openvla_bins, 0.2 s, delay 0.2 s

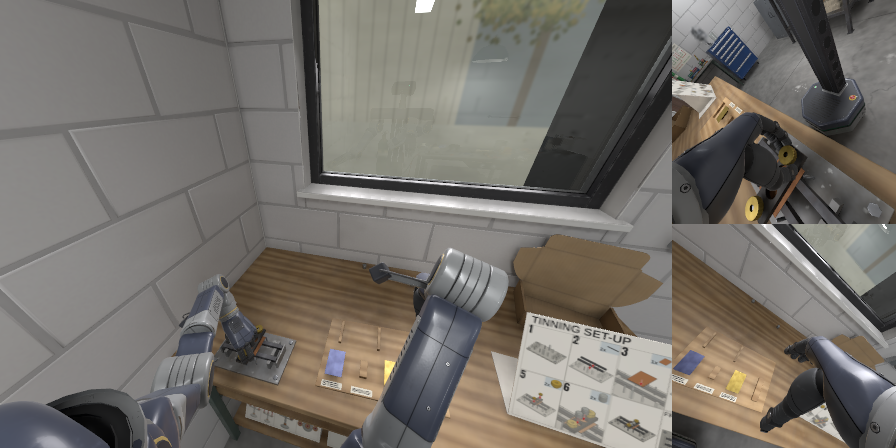R 175 192 470, 0 86 51, 31 -48 82, 96, tips 15 -12 123, 21 106 124, 4 106 125, -13 107 122, -28 104 102. L -300 419 723, 0 86 51, -76 -33 56, 28, tips 16 -25 125, 24 -68 126, 6 -68 126, -10 -42 56, -22 -42 51. Base. Camera 802, 0 -86 -51

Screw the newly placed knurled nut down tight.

128 128 128 128 128 128 255 128 128 128 128 128 128 128 128 128 128 128 128 128 128 128 128 128 128 128 55 83 91 128 128 128 128 128 128 128 128 128 128 128 133 129 130 130 128 128 128
